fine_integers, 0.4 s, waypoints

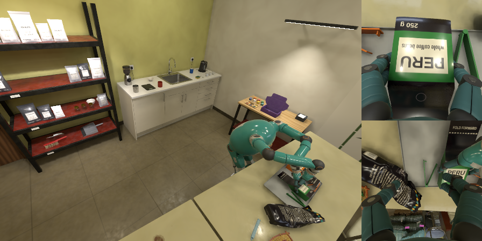R 528 -340 202, 1 0 -100, 3 100 0, 86, tips 0 -54 145, 12 49 146, -12 49 146. L 563 -200 46, 61 -9 -79, -11 -99 3, 103, tips 0 61 146, 12 -59 147, -12 -59 147. Base. Camera 403 -1550 1227, -59 55 -59, 63 77 8
52755,-34022,20160,423,31355,-24,8550,0,-5364,14548,1151,4896,14647,-1152,4896,14647,56317,-20018,4645,29086,-1505,10022,10306,0,6129,14572,1151,-5885,14675,-1152,-5889,14674,0,0,0

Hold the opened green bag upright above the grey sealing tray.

53982,-34562,19450,683,31382,-7,8321,0,-5087,14547,1152,4983,14647,-1151,4983,14647,56292,-20070,4656,29077,-1513,10016,8376,0,4824,14750,1152,-4850,14791,-1151,-4854,14789,2,-6,2
